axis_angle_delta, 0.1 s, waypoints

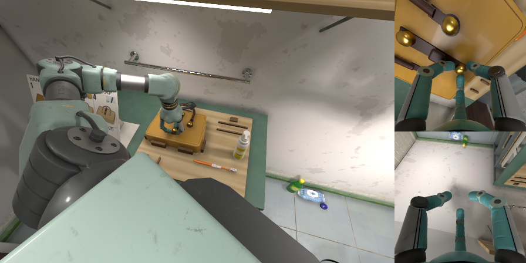R 478 -299 425, 60 13 -79, -4 99 13, 38, tips 0 -27 147, 23 13 146, -23 13 146. L 356 440 91, 0 1 -100, 2 -100 -1, 26, tips 0 22 147, 18 -11 146, -18 -11 147. Base. Head 42 53. Camera 80 50 695, 44 40 -80, 67 -74 0

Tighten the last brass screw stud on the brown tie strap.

right position: 0.0 0.0 0.0; rotation: 1.00 -0.06 0.00 0.1; gripper: 3.7; thumb: 0.0 0.0 0.0; index: -0.1 0.1 -0.1; middle: 0.1 0.0 -0.1
left position: 0.0 0.0 0.0; rotation: 0.04 -0.03 -1.00 0.5; gripper: 2.0; thumb: 0.0 -0.6 0.0; index: -0.4 0.2 0.0; middle: 0.5 0.3 0.0
base: 0.0 0.0 0.0
head: -0.1 0.0
